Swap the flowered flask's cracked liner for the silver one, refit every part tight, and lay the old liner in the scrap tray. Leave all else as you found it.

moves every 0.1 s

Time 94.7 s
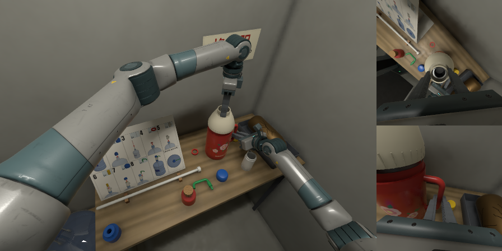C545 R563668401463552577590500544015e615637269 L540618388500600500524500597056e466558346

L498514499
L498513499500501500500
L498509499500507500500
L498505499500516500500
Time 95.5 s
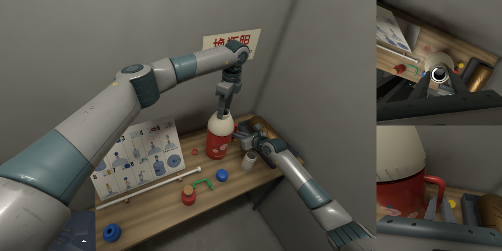C545 R563668402463552577590500543015e615637269 L540621388500600500565500576056e466559346

L498502498500569500500
L498502498500571500500
L498502498500572500500
L498502498500573500500
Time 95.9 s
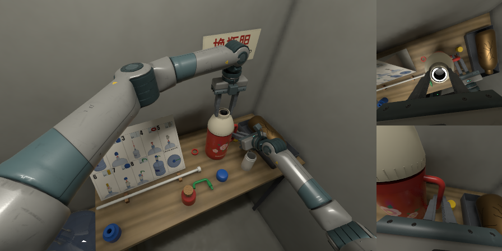C545 R563668402463552577590500543015e615637269 L540621388500600500599500512056e466558346

L498502498500573500500
L498501498500573500500
L498501498500573500500
L498501498500573500500
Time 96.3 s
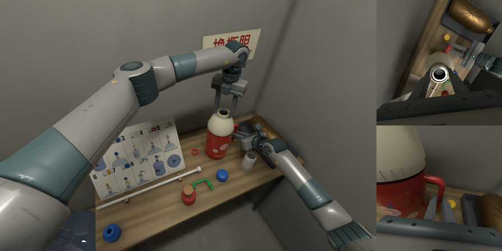C545 R563668402463552577590500543015e615637269 L540621388500600500580500440056e466557346

L498501498500573500500
L498501498500573500500
L498501498500573500500
L498501498500574500500
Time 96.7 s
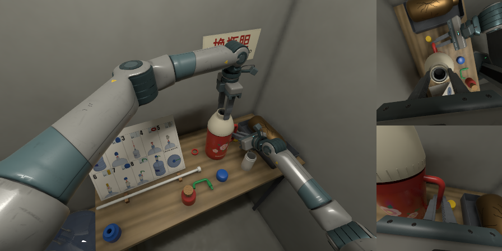C545 R563668401463552577590500543015e615637269 L540622388500600500516500401056e465557346

L498501498500574500500
L498501498500573500500
L498501498500573500500
L498501498501573500500
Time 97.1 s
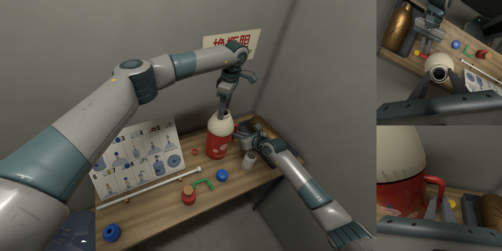C545 R563668401463552577590500543015e615637269 L540622388500600500443500418056e466556346

L498501498501573500500
L498501498501573500500
L498501498501573500500
L498501498500573500500
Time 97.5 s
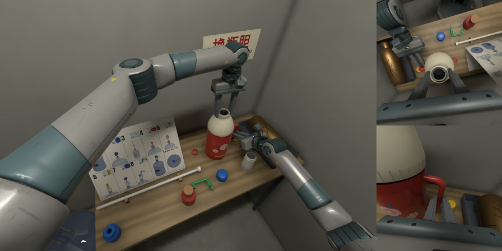C545 R563668401463552577590500543015e615637269 L540622388500600500402500481056e466556346

L498500498500573500500
L498500498500572500500
L498500498500564500500
L498500498500552500500
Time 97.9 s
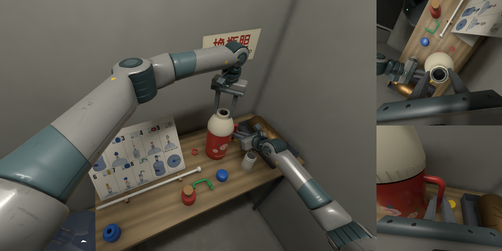C545 R563668401463552577590500543015e615637269 L540622388500600500414500551056e465555346

L498500498500535500500
L498500498500520500520
hold
hold
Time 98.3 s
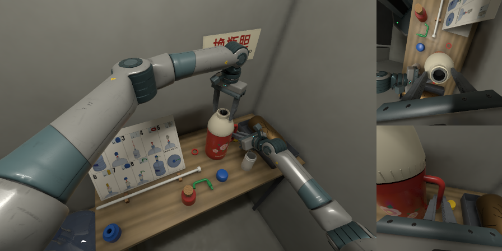C545 R563668401463552577590500543015e615637269 L540622388500600500428500569076e465555346

L499499499500501500500
L499499499500497500500
L499499499500484500500
L499499499500468500500e505504499
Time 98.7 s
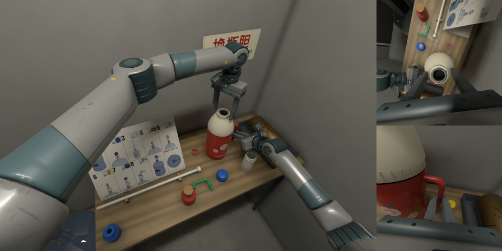C545 R563668401463552577590500543015e615637269 L540622388500600500423500564076e465555346

L499498499500451500500
L499499498500439500500
L498498499500432500500
L498499498500429500500
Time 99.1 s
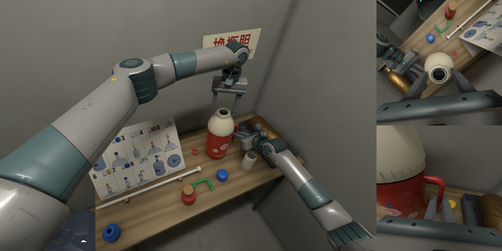C545 R563668401463552577590500543015e615637269 L540622388500600500400500507076e466556346

L498499499500427500500
L498499499500427500500
L498499499500426500500
L499499499500426499500
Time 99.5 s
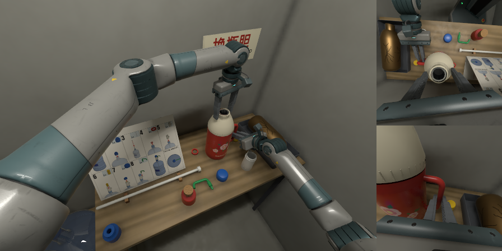C545 R563668402463552577590500543015e615637269 L540622388500600500424500435076e466556346

L499499499500426499500
L498499499500427500500e501506498
L498499498500427500500
L498499498500427500500
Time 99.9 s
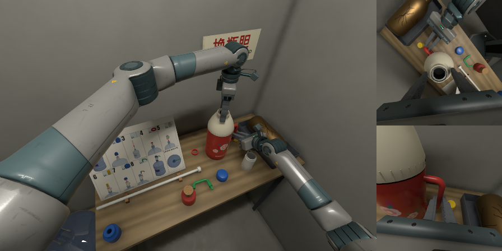C545 R563668401463552577590500543015e615637268 L540622388500600500492500400076e466557346

L499499498500426500500
L499498499500426500500
L498499499500426500500
L498499499500427500500
